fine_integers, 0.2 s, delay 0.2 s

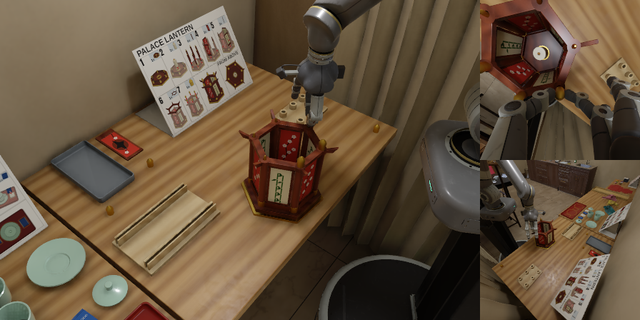R 433 -152 237, 1 -4 -100, 18 -98 4, 14, tips 0 -20 175, 30 94 177, 0 17 177, -30 94 176. Base. Camera 488 805 969, 10 -71 -69, -99 -15 2
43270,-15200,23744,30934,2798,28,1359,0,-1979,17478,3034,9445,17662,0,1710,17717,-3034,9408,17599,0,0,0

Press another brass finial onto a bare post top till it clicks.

43267,-15237,22701,30960,2808,26,0,0,184,16429,3034,9410,17677,0,-1730,15918,-3034,9419,17590,7,0,-1
